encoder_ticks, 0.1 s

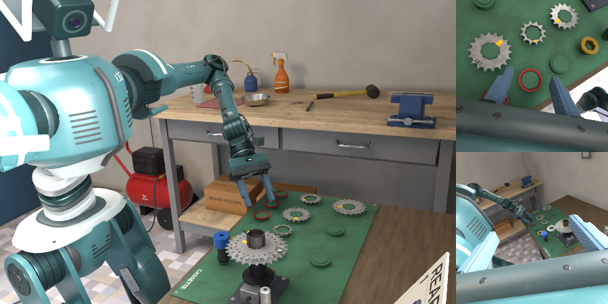R joints 13 43 53 128 -48 98 -13, 266 -289 389, 32 93 -19, 94 -34 -6, 110. L joints 72 87 -108 134 43 -26 -154, 366 247 51, 51 -42 -75, -65 -76 -1, 56. Torso joints 433. Base. Camera 792 -633 536, -47 82 -33, 88 48 -7
2192,2532,2649,3506,1503,3164,1905,110,2865,3042,824,3568,2541,1754,300,56,433,0,0,2048

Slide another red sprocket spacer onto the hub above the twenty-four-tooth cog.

2192,2532,2649,3506,1502,3164,1905,110,2843,3015,820,3549,2474,1769,360,56,433,0,0,2048
